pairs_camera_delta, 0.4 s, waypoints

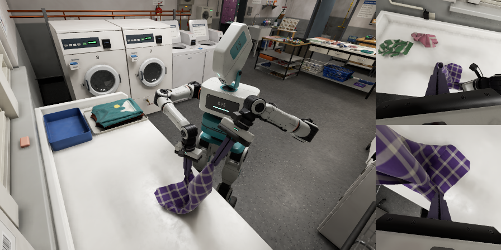R -4 249 1022, -4 85 52, -85 -31 43, 2. L 106 143 758, -51 83 21, -73 -55 39, 3. Base. Camera 1731, 6 -82 -57

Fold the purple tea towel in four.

R: position x=-24 y=-55 z=-7 rotation rx=-2.3 ry=-11.1 rz=-8.4 grip=-1 | L: position x=+9 y=-17 z=+3 rotation rx=+9.5 ry=-11.4 rz=-3.0 grip=+1 | base forward=+0 left=+0 turn_left=+0.0
